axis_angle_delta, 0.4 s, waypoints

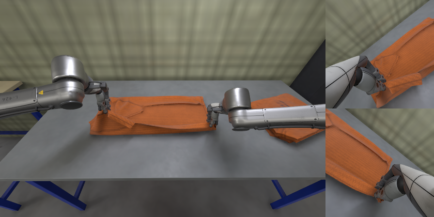R 582 -242 860, -12 0 -99, 99 0 -12, 0, tips 17 42 136, 26 56 136, 7 58 136, -11 46 129. L 568 250 971, -11 0 -99, -99 0 11, 0, tips 17 -39 136, 26 -53 135, 6 -53 136, -11 -51 132. Base. Head 0 42. Camera 138 0 1364, 74 0 -67, 0 -100 0

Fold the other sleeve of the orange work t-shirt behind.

right position: 1.4 -0.2 -0.5; rotation: -0.01 1.00 0.00 3.6; thumb: 0.5 4.0 -2.0; index: -0.5 -2.2 -1.0; middle: -0.1 -1.2 -0.6; ring: 0.0 0.0 0.0
left position: 4.5 -0.1 -1.1; rotation: -0.01 1.00 0.00 3.7; thumb: 0.6 -4.1 -2.0; index: -0.8 2.1 -1.0; middle: 0.0 1.1 -0.6; ring: 0.0 0.0 0.0
base: 0.0 0.0 0.0
